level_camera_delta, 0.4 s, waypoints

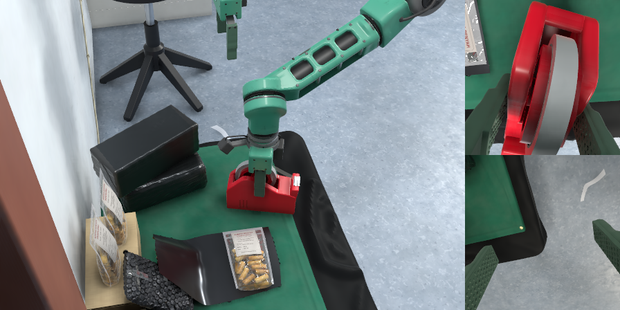R -18 740 1122, 0 100 0, -22 0 98, 104. L 58 935 843, 0 100 0, 13 0 99, 57. Base. Camera 1005, 0 71 71, 100 1 0

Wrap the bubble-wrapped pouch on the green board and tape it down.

R500500500 L500494500500500500488
